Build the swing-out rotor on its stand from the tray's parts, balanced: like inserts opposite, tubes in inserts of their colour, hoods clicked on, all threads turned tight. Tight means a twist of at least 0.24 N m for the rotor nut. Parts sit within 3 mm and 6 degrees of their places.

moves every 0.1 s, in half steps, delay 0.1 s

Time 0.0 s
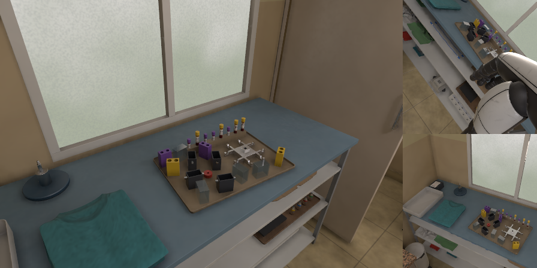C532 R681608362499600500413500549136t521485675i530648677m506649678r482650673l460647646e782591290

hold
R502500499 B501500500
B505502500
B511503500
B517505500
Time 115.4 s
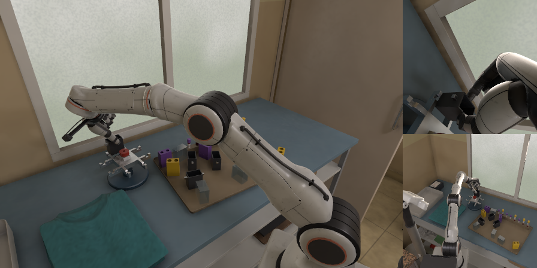C532 R417640463537587533432501573016t521540676i521591678m509564589r486560579l469560572e511570374

hold
hold
R502502501
R502510501
R503522499
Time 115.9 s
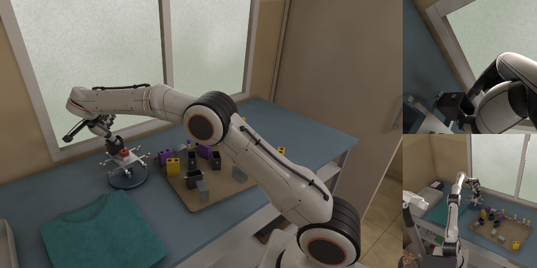C532 R417642464537587533432501573016t521540676i521591678m509564589r486560579l469560572e511570374

R503528499
R501534498
R501532498
R503522499
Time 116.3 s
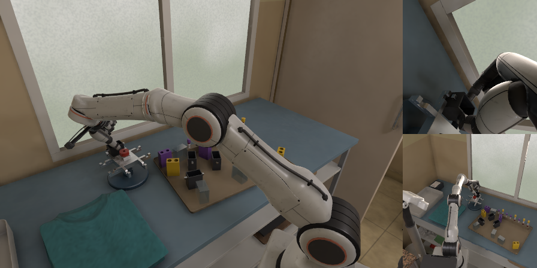C532 R417649464538586533432501573016t521540676i521591678m509564589r486560579l469560572e510571374

R503512499t501519495i503482495r500501500
R503504499t500507499i501494499
Rt500499500i500501500r500499500
Rt500499500i500501500r500499500
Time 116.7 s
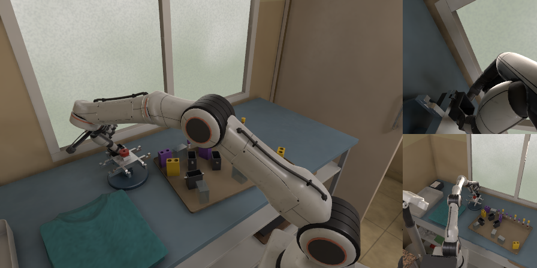C532 R417651464537586533432501573017t521540677i522592678m509564589r486561579l469560572e509572375

Rt500498500i500501500
Rt500497500i500501500
Rt500496500i500502500
R503500499
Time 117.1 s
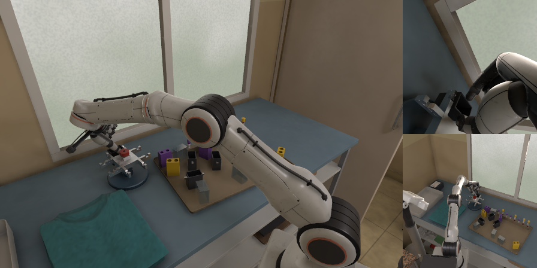C532 R417651464537587533432501573020t521538676i521594678m509564589r486559579l469560572e510572374

hold
R503500499t501496500
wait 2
R503496499t501496501l499500500
R503494499
R503490499t501496501
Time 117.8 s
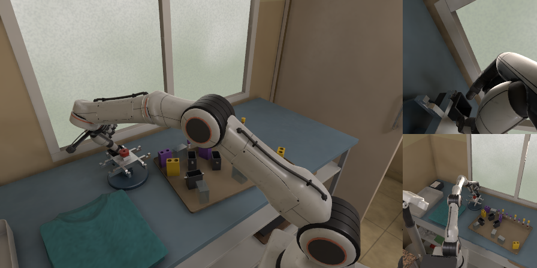C532 R417651464537587533432501573022t521537676i521596678m509564589r486559579l468560572e509572375

Rt501496501
Rt500501500m500498504r500499503l501500502
Rt499502500i500501500m500499505r500498509l502497506
Rt499503500m500498511l503495506
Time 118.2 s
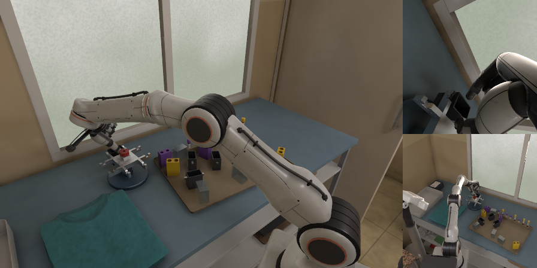C532 R417650464537587533432501573025t522533677i521596678m509564589r486559580l468559572e510571374

R503494499m500500507r500499505l501498505
R503478499m500500504r500500503l500500502
R501460498m500500503r500500503l500500502
R501450498m500500503l501500502
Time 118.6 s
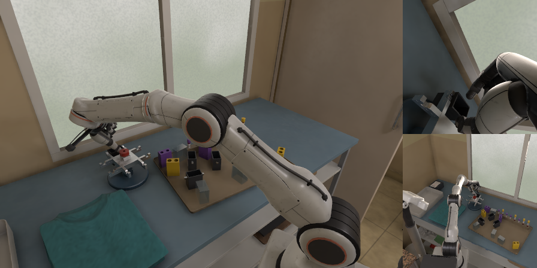C532 R417648464537586533432501573023t521536677i522597678m509562599r486557588l469556579e510571374

R503456499m500500503r500500503l501500502
R503472499m500500503r500500503l501500502
Rm500500503r500500503l500500503
R502498501m500500503
